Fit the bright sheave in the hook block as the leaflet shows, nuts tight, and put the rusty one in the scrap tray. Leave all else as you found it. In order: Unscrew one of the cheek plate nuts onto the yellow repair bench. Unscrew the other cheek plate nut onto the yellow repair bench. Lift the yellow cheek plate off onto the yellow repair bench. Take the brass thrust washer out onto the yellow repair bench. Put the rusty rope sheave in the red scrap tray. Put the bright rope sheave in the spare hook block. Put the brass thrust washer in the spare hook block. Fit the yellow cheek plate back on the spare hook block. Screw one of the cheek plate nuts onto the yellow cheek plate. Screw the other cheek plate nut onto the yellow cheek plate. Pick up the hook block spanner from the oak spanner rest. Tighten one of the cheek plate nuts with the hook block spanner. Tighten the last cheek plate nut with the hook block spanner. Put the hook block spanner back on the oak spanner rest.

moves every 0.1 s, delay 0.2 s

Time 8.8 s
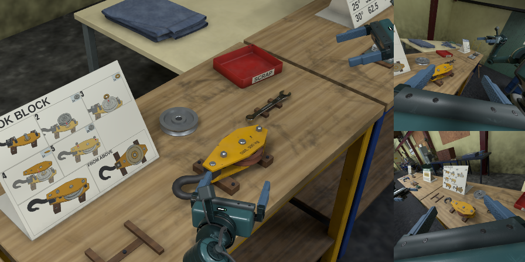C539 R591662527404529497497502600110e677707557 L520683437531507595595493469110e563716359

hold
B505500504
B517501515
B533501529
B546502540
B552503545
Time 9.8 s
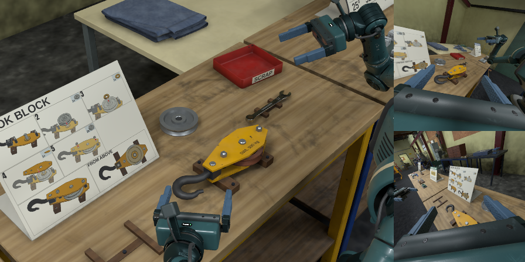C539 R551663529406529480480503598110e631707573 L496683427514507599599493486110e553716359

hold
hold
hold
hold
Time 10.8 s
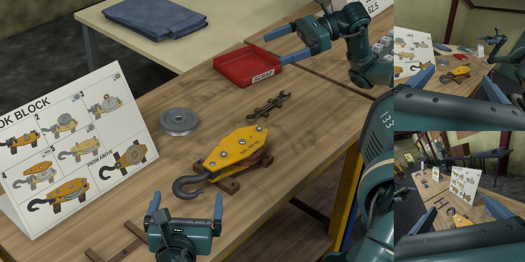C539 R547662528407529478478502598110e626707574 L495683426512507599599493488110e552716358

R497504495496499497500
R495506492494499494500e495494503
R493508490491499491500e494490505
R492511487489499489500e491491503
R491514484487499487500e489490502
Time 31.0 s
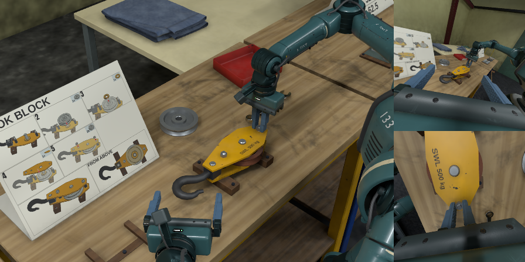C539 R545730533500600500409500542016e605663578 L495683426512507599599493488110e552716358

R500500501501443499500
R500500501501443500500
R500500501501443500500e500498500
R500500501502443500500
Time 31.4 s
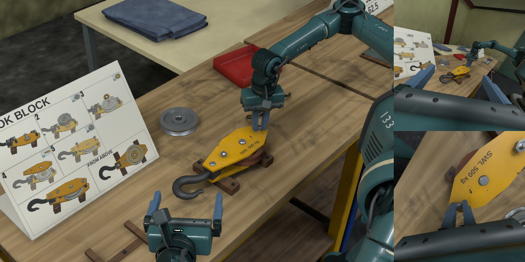C539 R545730533500600499415500448016e605664578 L495683426512507599599493488110e552716358

R500500501501444500500
R500500501501442500500
R500500501501442500500
R500500500501443500500e499496499
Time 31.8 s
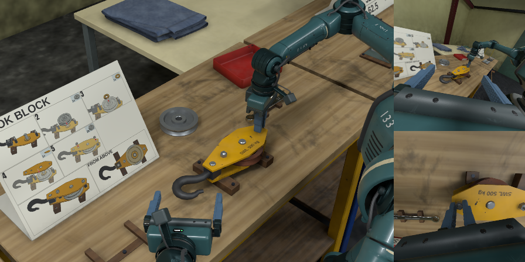C539 R545730533500600500474499403016e605664578 L495683426512507599599493488110e553716358

R500500500501447500500
R500500500501467500500
R500500500501489500500
R500500500501498500500
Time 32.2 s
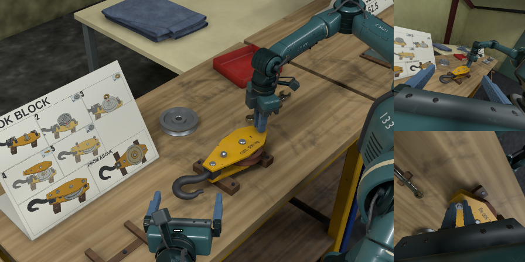C539 R545730533500600499543499410016e606664578 L495683426512507599599493488110e552716358

hold
R500500500501500500512
hold
hold
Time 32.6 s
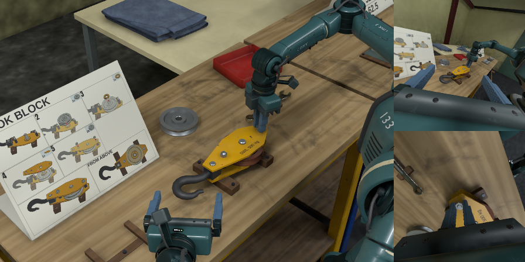C539 R545730533500600500545500411022e605663578 L495683426512507599599493488110e552716358

hold
R499500500500504500500
R499500500500524500500
R500500500500546500500
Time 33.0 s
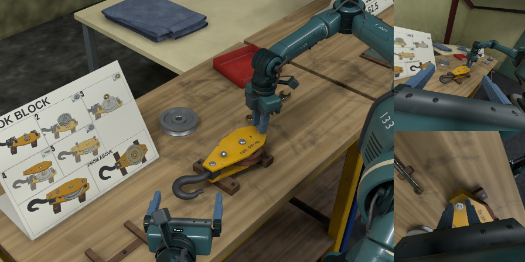C539 R545730533500600500543500410028e605663578 L495683426512507599599493488110e552716358

R500500500500555501500
R500500500499557501500
R500500500499558500500e500497500
R500500500499557500500
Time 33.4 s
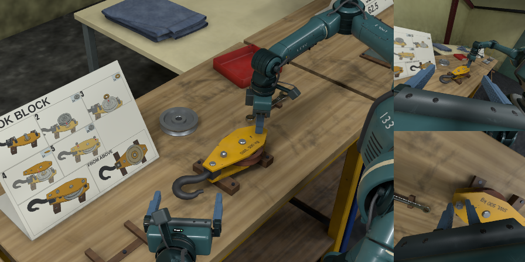C539 R545730533500600500457500409028e605664578 L495683426512507599599493488110e552716358

R500500500500557501500
R501501500500557501500
R500500500499557500500
R500500500499557500500e500498500
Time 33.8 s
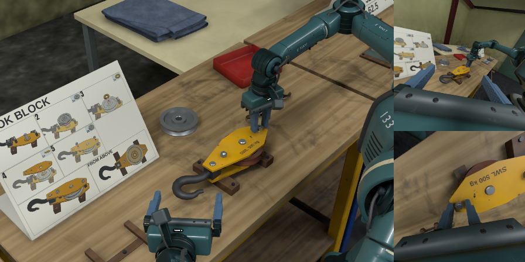C539 R545730533500600501407500464028e605664578 L495683426512507599599493488110e552716358

R500500500500557500500
R500500500500557501500
R500500500499557501500
R500500500499557501500e499498499
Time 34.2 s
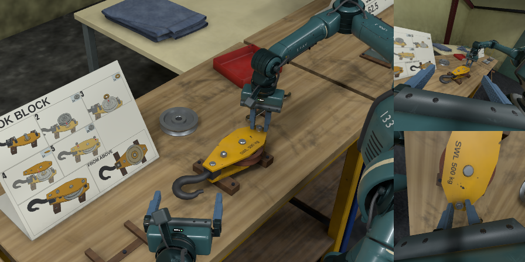C539 R545730533500600500418500557028e605664578 L495683426512507599599493488110e552716358

R500500500500557500500
R500499500500557500500
R500500500499557500500
R500500500499557501500e499498499
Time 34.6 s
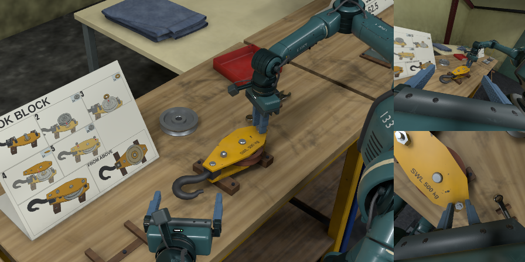C539 R545730533500600500492500600028e605663578 L495683426512507599599493488110e552716358

R500500500500557501500
R500500500500556500500
R500500500499557500500
R500500500499558500500
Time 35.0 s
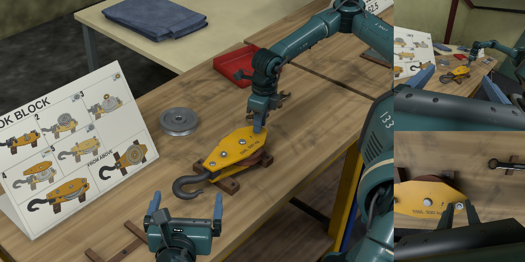C539 R545730533500600500562500578028e605663578 L495683426512507599599493488110e552716358

R500500500500557500500e500497500
R500500500500553500472
R500500500500533501500
hold
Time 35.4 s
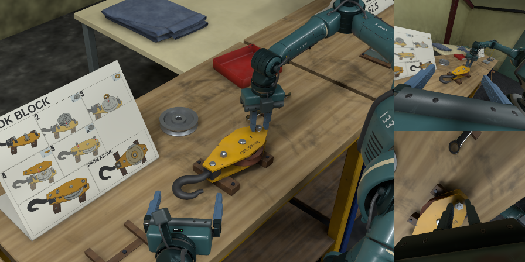C539 R545730533500600500600500505024e605663578 L495683426512507599599493488110e552716358

R500500500500502500500
hold
hold
R500500500500475500500
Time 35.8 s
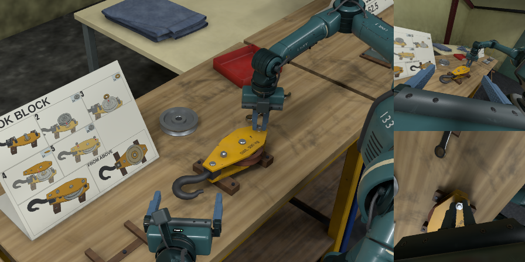C539 R545730533500600500600500494016e605663578 L495683426512507599599493488110e552716358

R500500500500451499500
R500500500501443499500
R500500500501444499500e498499499
R500500500501443499500
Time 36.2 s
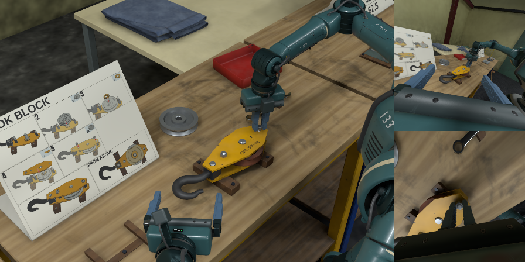C539 R545730533500600500586500550016e605664578 L495683426512507599599493488110e552716358

R500500500501443500500
R500500500501443500500e499498499
R500500500501442499500
R500500500501443499500
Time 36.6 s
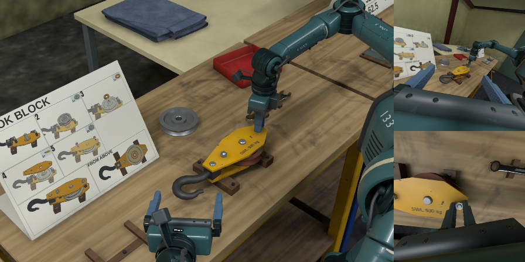C539 R545730533500600500517500598016e605663578 L495683426512507599599493488110e552716358

R500500500501443500500
R500500500501443500500
R500500500501443500500e500497500
R500500500501443500500
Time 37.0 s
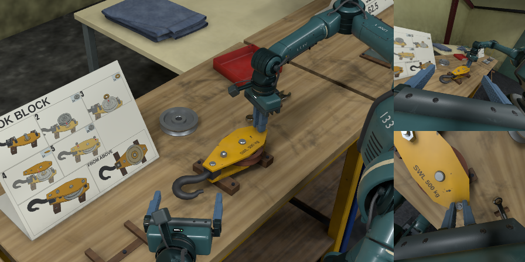C539 R545730533500600500436500577016e605664578 L495683426512507599599493488110e552716358

R500500500501443500500
R500500500501443500500
R500500500501443500500
R500500500501443500500e500498500
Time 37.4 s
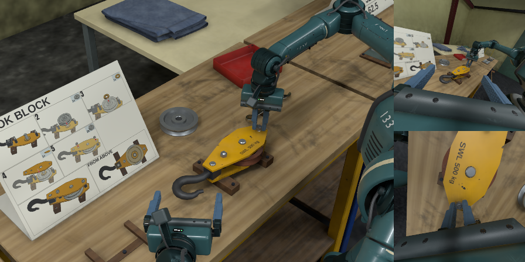C539 R545730533500600500400500500016e605664578 L495683426512507599599493488110e552716358

R500500500501443500500
R500500500501443500500
R500500500501443500500
R500500500501444500500e500499500
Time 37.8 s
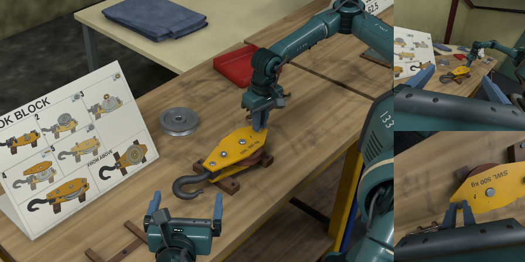C539 R545730533500600500436500423016e605664578 L495683426512507599599493488110e552716358

R500500500501443500500
R500500500501443500500
R500500500501447500500
R500500500501467500500
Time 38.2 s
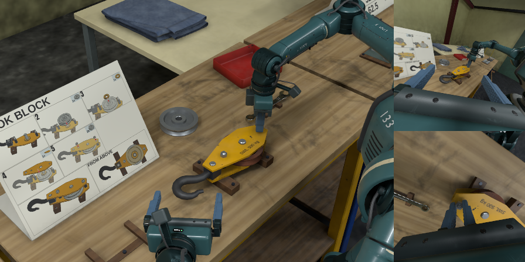C539 R545730533500600500517500401016e605664578 L495683426512507599599493488110e552716358

R500500500501488500500
hold
hold
R500500500500501500512
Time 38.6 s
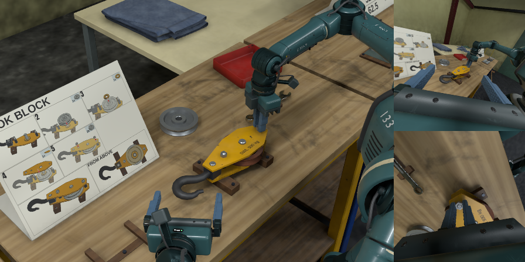C539 R545730533500600500546500411016e605664578 L495683426512507599599493488110e552716358

hold
hold
hold
R500500500501504500500
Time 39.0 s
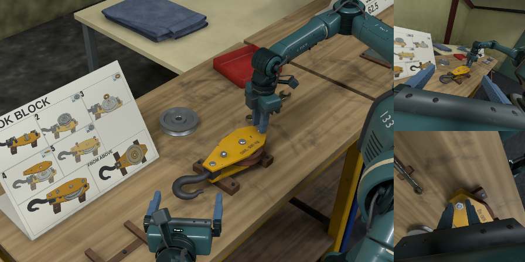C539 R545730533500600500545500411028e605664578 L495683426512507599599493488110e552716358

R500500500500524500500e499495499
R500500500500545500500
R500500500500555500500
R500500500499557501500
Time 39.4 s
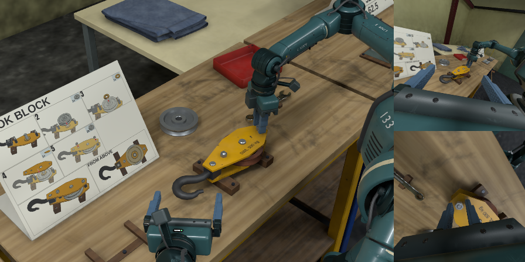C539 R545730533500600501500501400028e605663578 L495683426512507599599493488110e552716358

R500500501499557501500
R500500500500556500500
R500500500500557500500e498498499
R500500500499558501500
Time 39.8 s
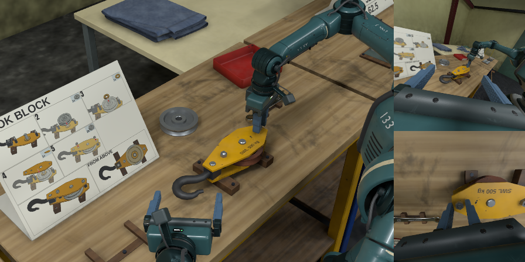C539 R545730533500600501423501436028e605664578 L495683426512507599599493488110e552716358

R500500500499557501500
R500501500499557500500e499497499
R500500500500556500500
R500499500500557500500
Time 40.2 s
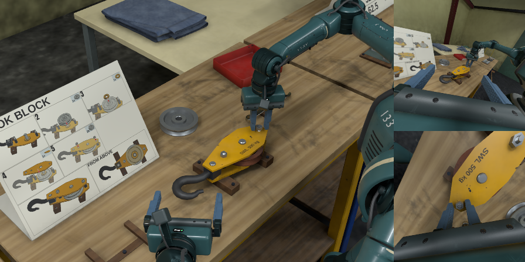C539 R545730533500600500400500507028e605663578 L495683426512507599599493488110e553716358

R500499500499557501500
R500500500499557501500
R500501500500557500500
R500501500500557500500e500498500
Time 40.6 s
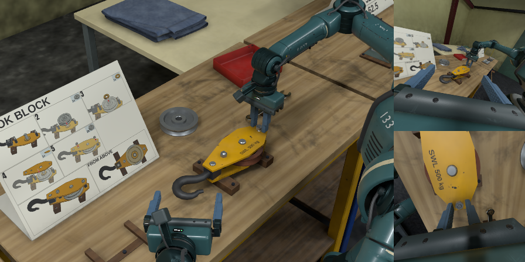C539 R545730533500600500441500581028e605663578 L495683426512507599599493488110e552716358

R500500500500557500500
R500499500499557500500
R500500500499557501500
R500500500500557501500e500497500
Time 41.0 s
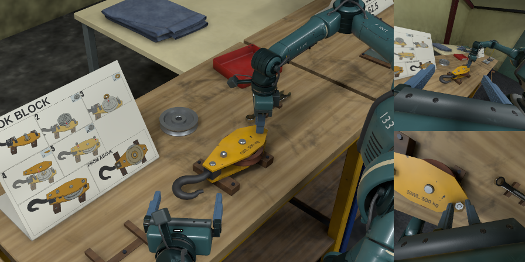C539 R545730533500600500534500594028e605663578 L495683426512507599599493488110e552716358

R500500500500557500500
R500500500500557500500
R500501500499557500500
R500500500499553500472e499498499
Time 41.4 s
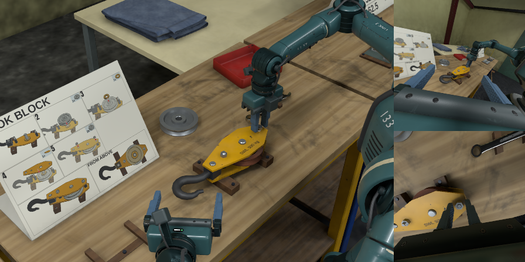C539 R545730533500600501590500544028e605663578 L495683426512507599599493488110e553716358

R500499500500533500500
R500499500500512500500
R500500500
hold
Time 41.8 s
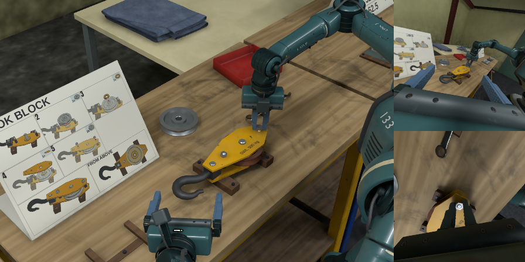C539 R545730533500600500600500494016e605662578 L495683426512507599599493488110e552716358

hold
R500500500500476500500
R500500500500452500500
R500500500501444500500
R500500500501444500500
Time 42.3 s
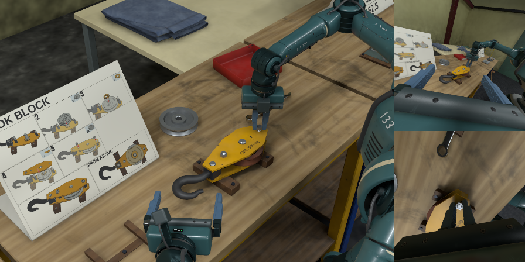C539 R545730533500600500598500519016e605663578 L495683426512507599599493488110e552716358

R500500500501444500500e500498500
R500500500501444500500
R500500500501444499500
R500500500501444499500
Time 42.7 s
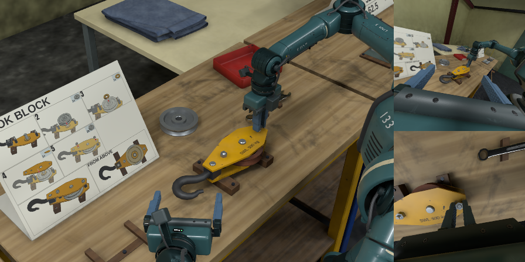C539 R545730533500600500550500587016e605663578 L495683426512507599599493488110e552716358

R500500500501444500500
R500499500501444500500e499497499
R500499500501444500500
R500499500501444500500
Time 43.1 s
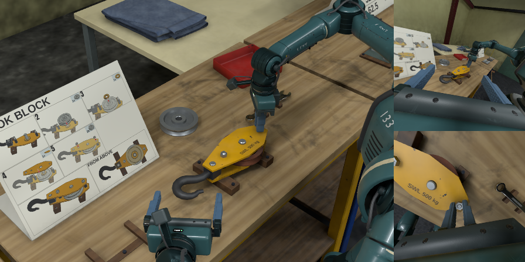C539 R545730533500600500468500595016e605663578 L495683426512507599599493488110e552716358

R500499500501444500500
R500499500501445500500
R500499501501444500500e500497500
R500499501501444500500
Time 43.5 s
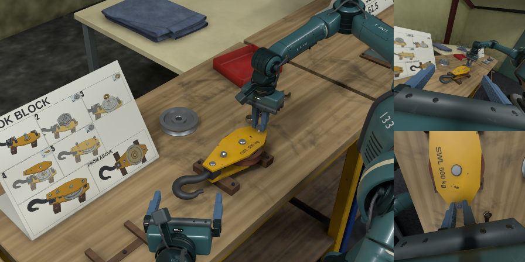C539 R545729533500600500407500537016e605664578 L495683426512507599599493488110e552716358

R500499501501444500500
R500499500501444500500
R500499500501444500500
R500499500501447500500e500498500
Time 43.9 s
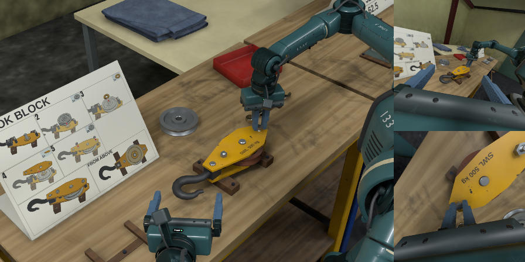C539 R545729533500600499411500455016e605664578 L495683426512507599599493488110e553716358

R500497500501467500500
R500495500
hold
R500499500500500500500
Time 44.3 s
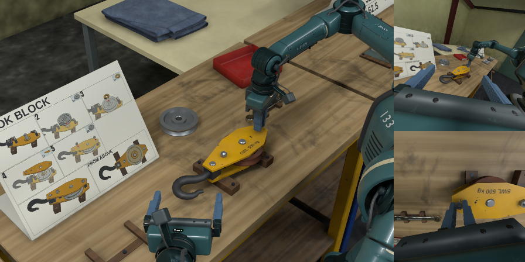C539 R545728533500600500453500412016e605663578 L495683426512507599599493488110e552716358

hold
hold
R500495500
R500489500500501500500
R498486502500507500500
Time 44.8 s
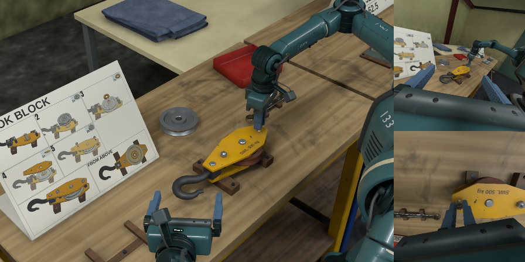C539 R545727533500600500453500412016e605663578 L495683426512507599599493488110e552716358

R495487504500516500500
R491497509500529500500
R488507513500541500500
R486513515499547501500e496502498
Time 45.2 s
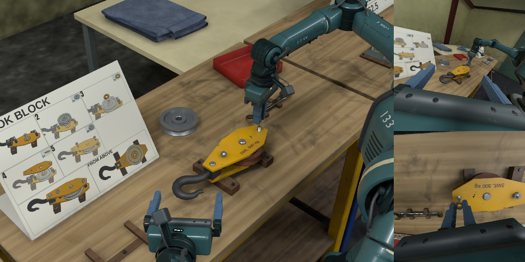C539 R543723536500600501432501427016e605661578 L495683426512507599599493488110e552716358

R485513515500548501500
R485512515500548501500
R485513515500549501500
R485514515500549501500
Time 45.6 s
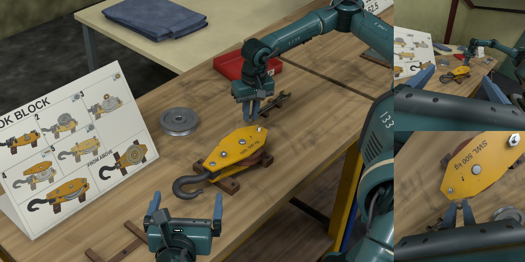C539 R536728542500600500400500491016e602663577 L495683426512507599599493488110e552716358

R486514515500549501500
R486514514500549501500
R486515513500548501500e490504494
R487516512500548501500
